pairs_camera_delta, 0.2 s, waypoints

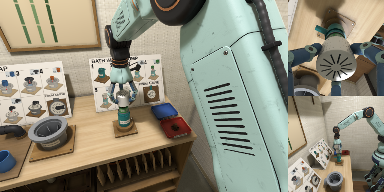R -92 7 622, -2 82 57, 24 56 -79, 51, tips 0 -34 146, 29 18 146, -28 17 146. Base. Camera 550, 3 -82 -57

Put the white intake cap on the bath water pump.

position x=-1 y=+16 z=+10 rotation rx=+0.0 ry=+0.1 rz=-0.1 grip=-15 thumb thumb_x=+0 thumb_y=+33 thumb_z=-16 index index_x=-39 index_y=-25 index_z=-26 middle middle_x=+38 middle_y=-22 middle_z=-25 | base forward=+0 left=+0 turn_left=+0.0
